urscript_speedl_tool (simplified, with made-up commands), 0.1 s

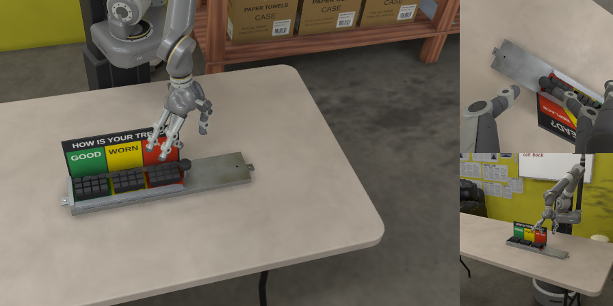R -55 1130 1113, 14 98 -16, -73 -1 -69, 63, tips 0 -44 176, 30 124 157, 0 42 178, -30 124 157. Base. Camera 1301, 4 73 68, 100 -5 0

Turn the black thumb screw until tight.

speedl(in_tool([0.017, -0.044, -0.126, -0.03, 0.38, 0.20]), a=5)
rq_move(147)
set_thumb([0.000, 0.000, 0.000])
set_index([0.000, 0.000, 0.000])
set_middle([0.000, 0.000, 0.000])
set_ring([0.000, 0.000, 0.000])
set_base([0.000, 0.000, 0.00])
